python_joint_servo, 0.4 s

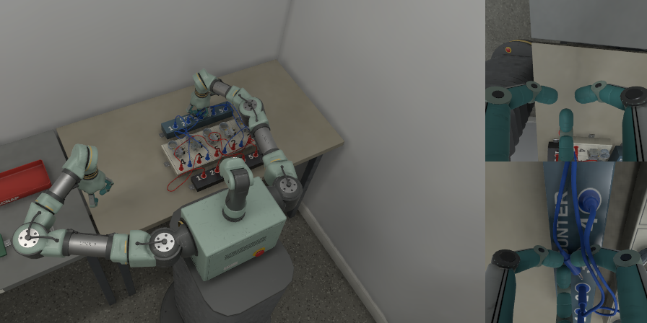R joints 91 17 -109 40 -102 85 28, 700 -224 57, 13 0 -99, -85 52 -11, 10, tips 0 -12 133, 12 8 134, -11 3 133. L joints 96 66 -81 122 -125 127 47, 393 329 186, 0 0 -100, 81 58 0, 24, tips 0 20 133, 17 -10 132, -17 -10 133. Torso joints 367. Base. Camera -447 385 1540, 45 -36 -81, -49 -86 11
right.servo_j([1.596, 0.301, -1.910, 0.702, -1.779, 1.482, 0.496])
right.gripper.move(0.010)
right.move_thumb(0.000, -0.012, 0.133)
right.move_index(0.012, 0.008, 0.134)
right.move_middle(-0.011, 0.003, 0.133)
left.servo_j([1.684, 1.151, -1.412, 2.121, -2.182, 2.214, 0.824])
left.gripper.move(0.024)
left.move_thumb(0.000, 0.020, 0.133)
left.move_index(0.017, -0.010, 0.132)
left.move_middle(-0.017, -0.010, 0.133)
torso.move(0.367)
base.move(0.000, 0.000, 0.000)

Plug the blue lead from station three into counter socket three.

right.servo_j([1.571, 0.282, -1.897, 0.653, -1.781, 1.449, 0.556])
right.gripper.move(0.007)
right.move_thumb(0.000, -0.014, 0.133)
right.move_index(0.011, 0.006, 0.133)
right.move_middle(-0.011, 0.007, 0.133)
left.move_index(0.017, -0.010, 0.133)
left.move_middle(-0.018, -0.010, 0.133)
